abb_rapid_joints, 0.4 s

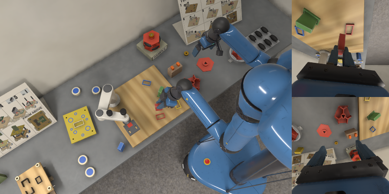R joints -26 15 108 0 -110 31, 498 -14 265, 20 10 -97, 9 99 12, 94. L joints -1 -10 107 -27 -81 61, 428 313 127, 25 45 -86, -86 50 1, 19. Torso joints 819. Base. Camera 4 615 1400, 36 -19 -91, -57 -82 -5
T_ROB_R: MoveAbsJ [-25.8,14.6,108.3,0.0,-109.9,31.4], vmax, fine, tool0;
T_ROB_R: g_MoveTo 94.0;
T_ROB_L: MoveAbsJ [-0.6,-10.3,106.7,-27.3,-81.3,60.7], vmax, fine, tool0;
T_ROB_L: g_MoveTo 19.0;
Set_torso [818.7];
Set_base [0.0,0.0,0.0];

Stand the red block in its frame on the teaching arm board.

T_ROB_L: MoveAbsJ [-2.5,-11.5,101.2,-33.2,-79.9,75.3], vmax, fine, tool0;
T_ROB_L: g_MoveTo 0.0;
Set_base [0.0,-0.2,0.0];
